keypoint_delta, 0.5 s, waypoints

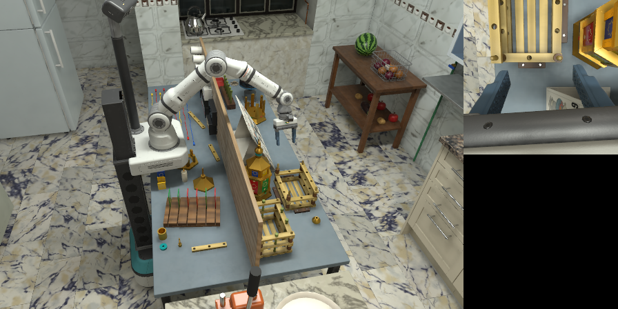R 277 1106 1429, 9 94 -33, -96 0 -27, 74. Base. Camera 1369, 0 64 77, 100 0 0

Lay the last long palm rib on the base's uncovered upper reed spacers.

R367425606507497502512497487 B500500500
